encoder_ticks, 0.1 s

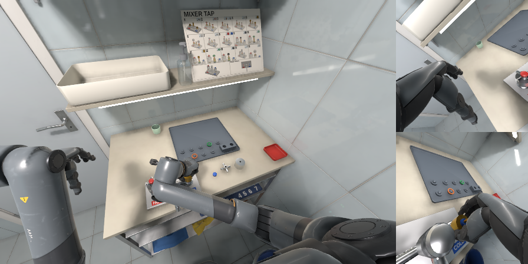R joints 20 13 -53 102 -13 -113 102, 485 -68 84, 1 1 -100, 62 -79 0, 37, tips 17 19 124, 26 72 125, 6 73 125, -13 40 66. L joints 11 8 2 138 7 -112 7, 468 267 272, 0 0 -100, -100 0 0, 96, tips 17 13 122, 29 -106 123, 6 -107 125, -18 -107 121. Torso joints 761. Base. Camera 130 -22 681, 71 -19 -68, -26 -96 0
2276,2200,1450,3206,1905,767,3212,37,17,19,124,26,72,125,6,73,125,-13,40,66,2170,2137,2068,3623,2124,778,2130,96,17,13,122,29,-106,123,6,-107,125,-18,-107,121,761,0,0,2048

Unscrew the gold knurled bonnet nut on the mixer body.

2272,2217,1442,3225,1909,786,3188,23,17,20,124,26,69,124,6,70,124,-13,40,66,2169,2137,2068,3624,2124,777,2130,96,17,13,122,29,-106,123,6,-107,125,-18,-107,121,761,0,0,2048
